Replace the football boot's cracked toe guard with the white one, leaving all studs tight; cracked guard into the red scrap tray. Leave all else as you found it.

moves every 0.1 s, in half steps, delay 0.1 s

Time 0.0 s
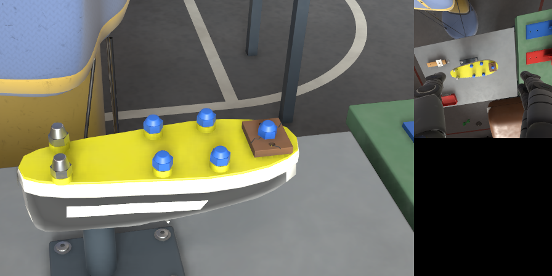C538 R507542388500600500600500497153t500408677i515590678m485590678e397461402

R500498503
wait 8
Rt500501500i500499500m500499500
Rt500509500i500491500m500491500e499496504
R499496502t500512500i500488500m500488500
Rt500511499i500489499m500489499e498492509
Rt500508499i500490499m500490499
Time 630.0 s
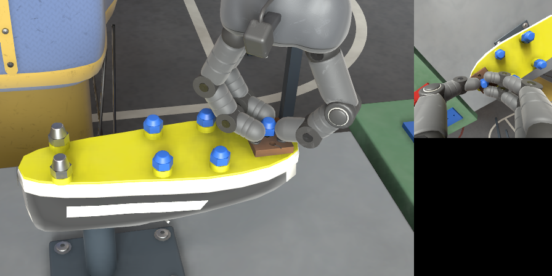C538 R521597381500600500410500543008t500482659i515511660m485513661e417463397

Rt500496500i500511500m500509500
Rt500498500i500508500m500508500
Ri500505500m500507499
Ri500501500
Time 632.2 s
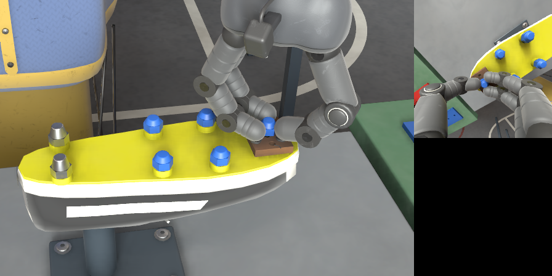C538 R521597381500600500410500544005t500484658i515511660m485512660e417463396

Rt500494500i500509500m500508500
hold
hold
hold
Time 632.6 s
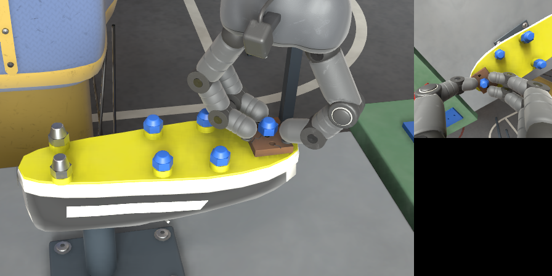C538 R520597381500600500410500544019t500478658i515520660m485520660e417463396

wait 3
R500498503500502500500t500505500i500496500m500496500
Rt500506500m500495500
Ri500495500m500495500
Rt500503500i500495500m500495500
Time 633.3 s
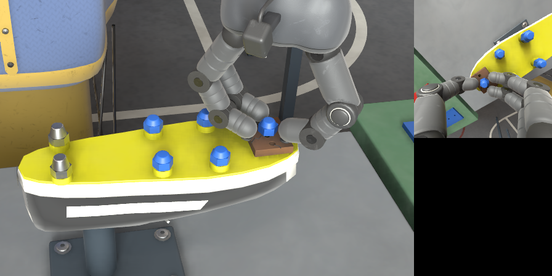C538 R521597381500600500410500545015t500481658i515518660m485518660e417463396

Rt500503500i500495500m500495500
Ri500495500m500495500
Rt500498500i500495500m500495500
Ri500495500m500495500
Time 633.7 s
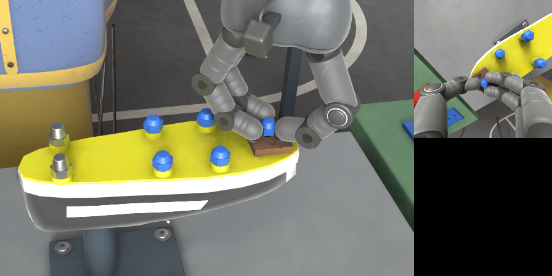C538 R521597381500600500410500545006t500484659i515513660m485513660e417463396

Rt500500499i500500499m500499500
R502498501t500503499i500499499m500499498
R502498501498498499500t500505498i500498498m500498497
Rm500497498
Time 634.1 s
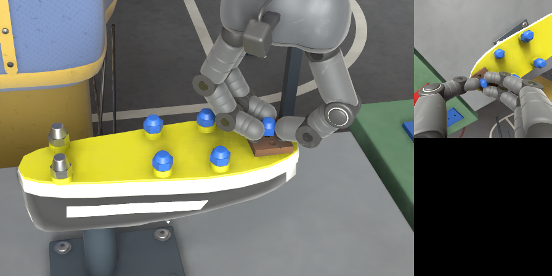C538 R521597381500600500410500544005t500484658i515511660m485511660e416463396

R500498503499498502500t500500499i500499500m500499500
Rt500497500i500501500m500501501
Rt500496500i500502500m500502501
Rt500495501i500504500m500504501
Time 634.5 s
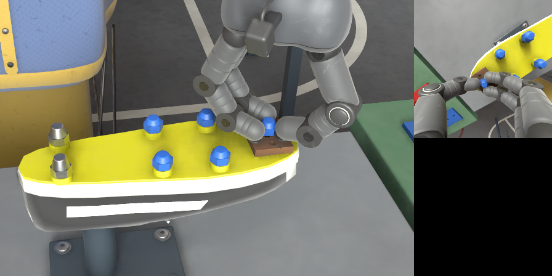C538 R521597381500600500410500543007t500483658i515512660m485512660e417463397

Rt500495500i500505500m500505500
Rt500496500i500509500m500510499
R499498502t500499500i500506500m500507499
Rm500504500
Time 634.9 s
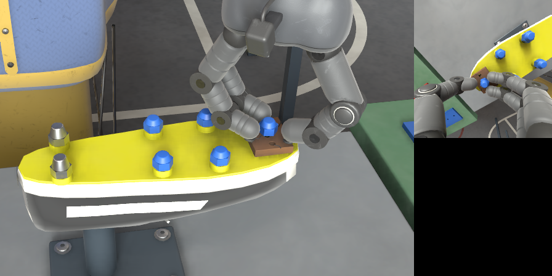C538 R521597381500600500410500543020t500477658i515520660m485520660e417463397

hold
hold
R499498502500502500500
R500498500500504500500t500505500i500496500m500496499
R500498500500504500500t500506500i500495500m500495499
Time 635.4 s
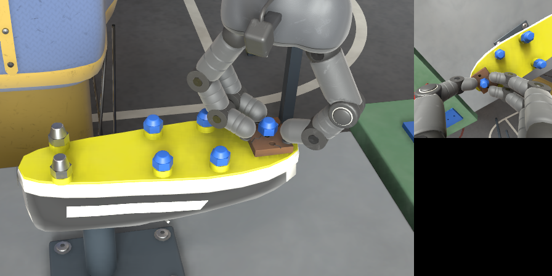C538 R521597380500600500410500545019t500479658i515520660m485520660e417463397

R500498503m500495500
Rt500503500i500495500m500495500
Rt500502500i500495500m500496500
Rt500503500i500495500m500495500
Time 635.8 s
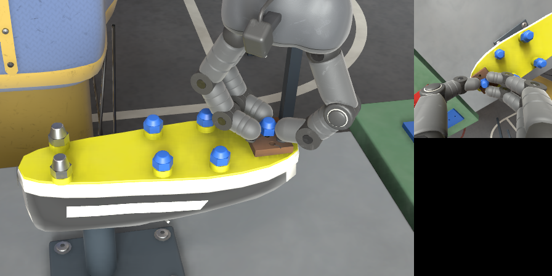C538 R521597380500600500411500545009t500484658i515515660m485515660e417463397

Rt500498500i500495500m500495500
Ri500498500m500495500
Ri500501500m500494500
R500498500500498500500t500501500i500499499m500499499
R502498501500496500500t500504499i500497499m500498498
